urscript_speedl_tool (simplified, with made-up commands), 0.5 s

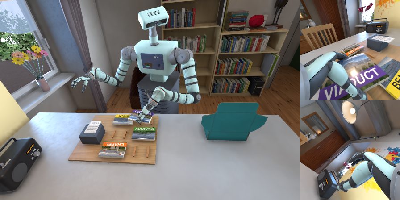R -523 460 843, -33 60 -73, -25 -80 -55, 66, tips 13 0 105, 18 78 105, 3 79 105. L -114 637 729, -54 82 19, 33 0 94, 81, tips 13 18 99, 18 -97 100, 3 -96 101. Base. Camera 1494, -4 57 82, 100 8 0

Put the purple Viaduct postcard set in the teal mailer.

right: speedl(in_tool([-0.001, 0.000, 0.001, 0.00, 0.00, 0.00]), a=5)
right: rq_move(45)
right: set_thumb([0.000, 0.000, 0.000])
right: set_index([0.000, 0.000, 0.000])
right: set_middle([0.000, 0.000, 0.000])
left: speedl(in_tool([0.001, 0.000, 0.001, 0.00, 0.00, 0.00]), a=5)
left: rq_move(0)
left: set_thumb([0.000, 0.000, 0.000])
left: set_index([0.000, 0.000, 0.000])
left: set_middle([0.000, 0.000, 0.000])
set_base([-0.074, 0.231, 0.136])
